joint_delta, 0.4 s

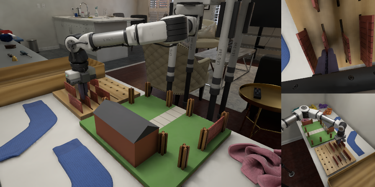R joints -26 93 99 86 86 81 36, 790 -161 60, 0 0 -100, -100 9 0, 3. Torso joints 601. Base. Camera 1141 483 406, -67 -60 -43, -67 74 0

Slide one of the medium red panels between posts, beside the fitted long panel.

R493527477506475525498497
